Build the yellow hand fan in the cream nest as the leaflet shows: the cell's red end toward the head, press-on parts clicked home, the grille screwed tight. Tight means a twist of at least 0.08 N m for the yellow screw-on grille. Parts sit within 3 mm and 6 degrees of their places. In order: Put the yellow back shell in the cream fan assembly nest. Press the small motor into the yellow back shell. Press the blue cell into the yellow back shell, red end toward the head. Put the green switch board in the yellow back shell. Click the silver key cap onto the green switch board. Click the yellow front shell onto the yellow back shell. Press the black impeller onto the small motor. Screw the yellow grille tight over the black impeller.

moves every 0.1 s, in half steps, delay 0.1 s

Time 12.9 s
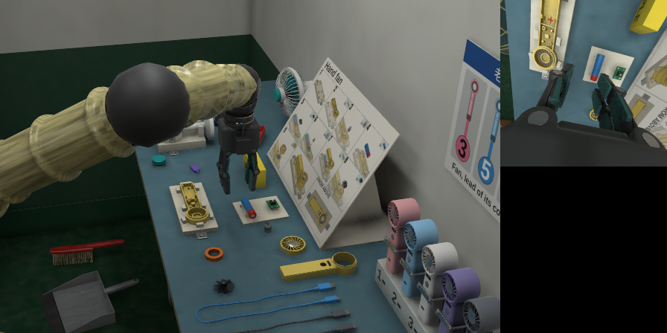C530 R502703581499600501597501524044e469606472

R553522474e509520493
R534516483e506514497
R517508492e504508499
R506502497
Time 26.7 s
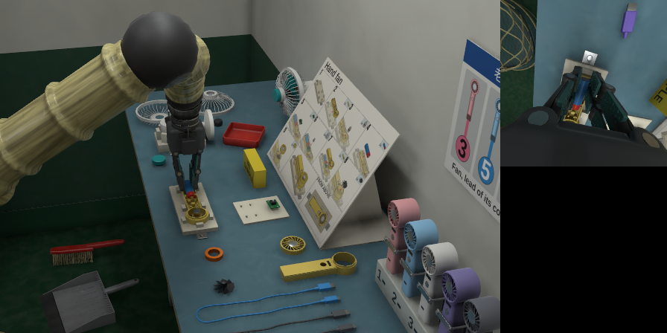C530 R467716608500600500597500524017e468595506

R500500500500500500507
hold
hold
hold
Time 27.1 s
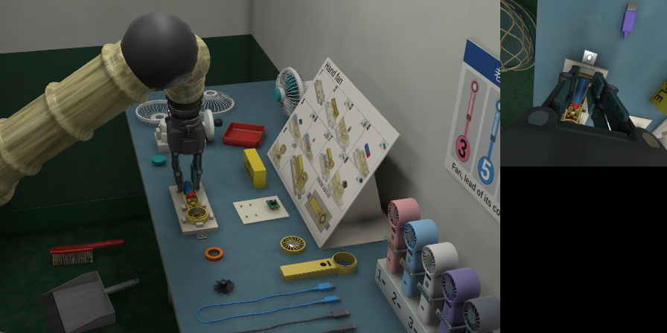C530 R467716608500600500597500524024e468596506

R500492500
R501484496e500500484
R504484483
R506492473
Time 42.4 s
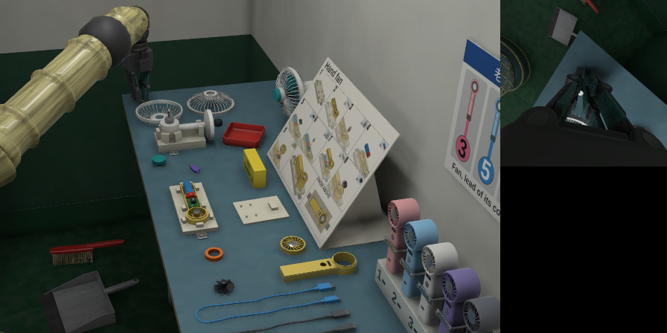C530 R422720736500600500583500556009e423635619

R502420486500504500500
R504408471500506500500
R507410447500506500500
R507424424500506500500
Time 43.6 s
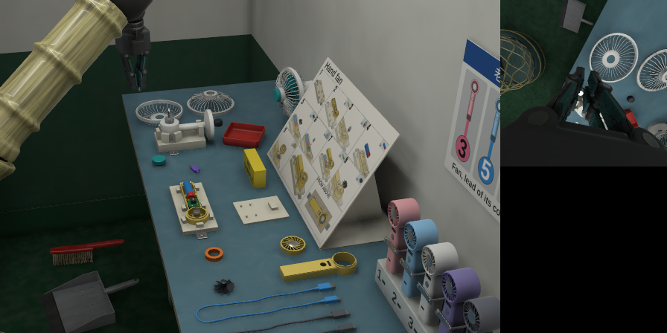C530 R428689687501600501589499545009e443594577

R523492390498506502500
R527496389498506502500
R533502392498508500500e527476405
R539508393498508500500e529486407
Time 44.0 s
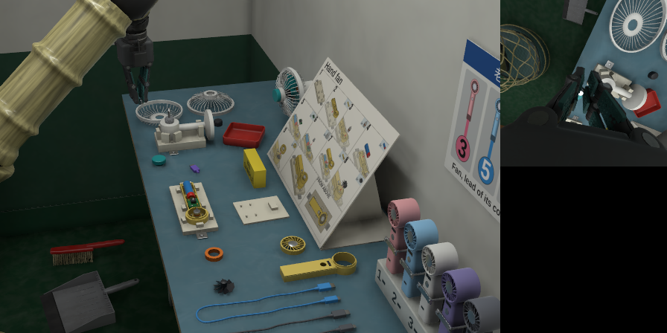C530 R434688661500600501592499540009e450585551

R546516396498506500500e529494409
R550522400498506500500e528500413
R551528402498506500500e526504415
R551530406498506500500e524506416
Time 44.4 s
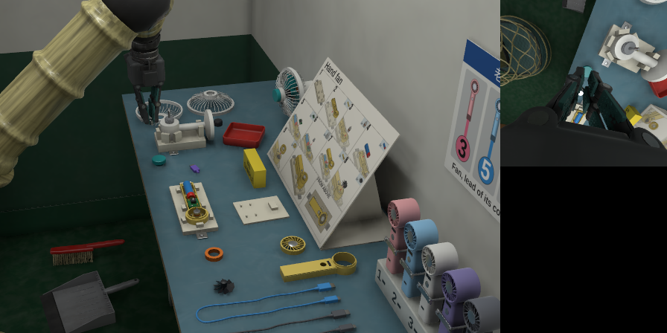C530 R443692642500600501593500536009e455584536

R553530406498508500500e522510416
R553530406498508500500e520512414
R553532406498506500500e518516415
R553532408498506498500e516518417
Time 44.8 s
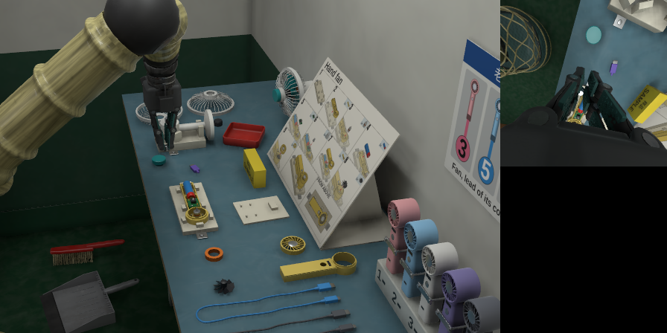C530 R456699619499600501595500530009e462587512

R554532409498508498500e514520417
R552532412e513522419
R546528423500506500500e510520428
R540522438e506518443
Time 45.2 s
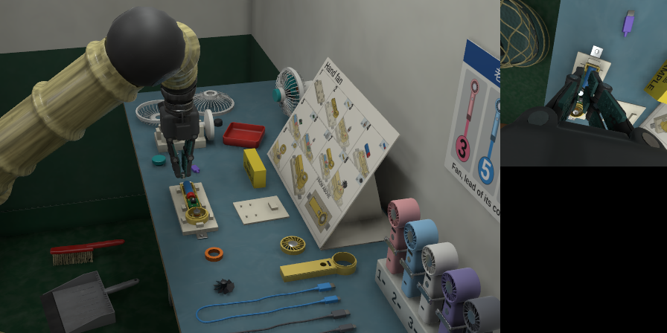C530 R467706600499600501597500526009e465592494

R526516458498504498500e503514463
R514510474e501508480
R506504487
hold
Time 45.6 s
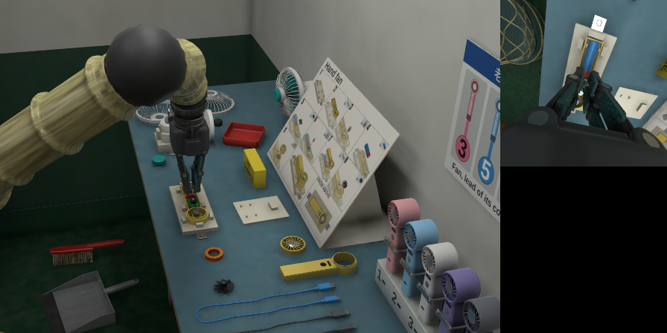C530 R471709593500600500597500524009e465594488

hold
hold
hold
R500510502
R500522502
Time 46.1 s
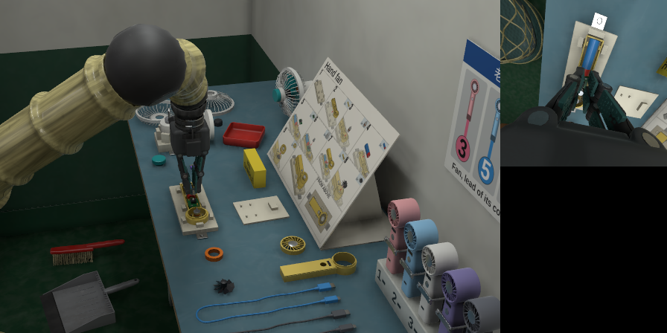C530 R471709593500600500597500524009e465594489

R500524500
R498520500
R498516500
R498514500
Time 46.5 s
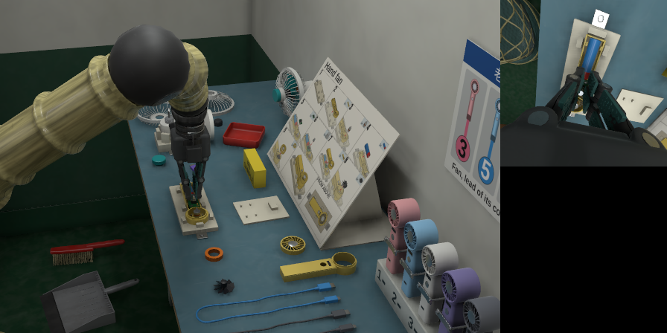C530 R471713594500600500597500524009e466595491

hold
hold
R500508500
R500504500
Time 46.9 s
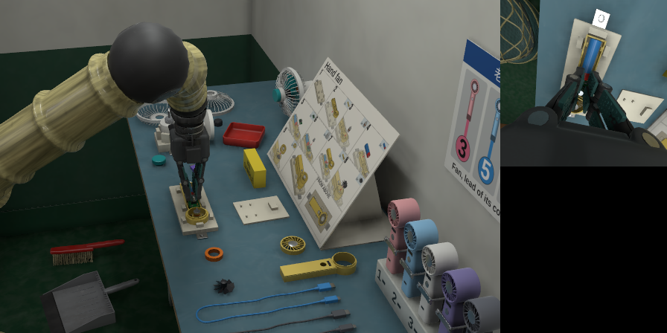C530 R471714594501600500597499524009e466595491

hold
hold
R500504500500500500538
hold
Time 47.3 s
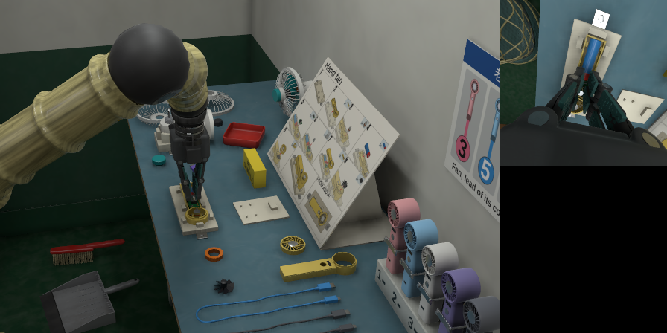C530 R471713594500600500597500524009e466595491

hold
hold
hold
hold
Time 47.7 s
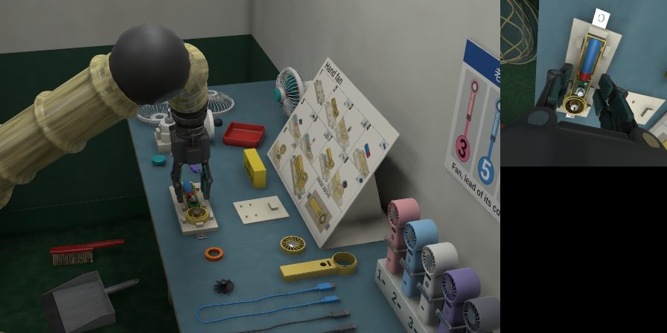C530 R471714594500600500597500524048e466595491

R500486500500498500500
R500466500500496500500e493498481
R503444495500488500500e491498467
R513430490500474500500
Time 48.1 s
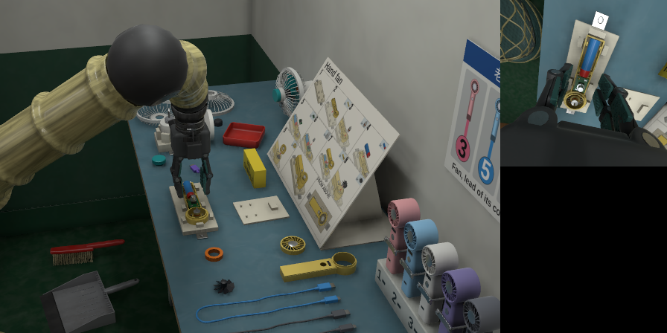C530 R471707593500600500596500528048e465595487

R525426480500464500500
R536434469500462500500
R549444461500464500500e499526436
R556456456498464500500e503534439
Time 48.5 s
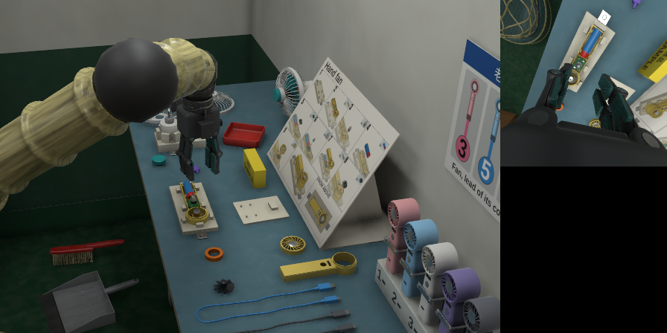C530 R477694588500600501586499550048e463596478

R560470453498462500500
R564480450500462500500
R565490448500462500500
R567500446498462498500
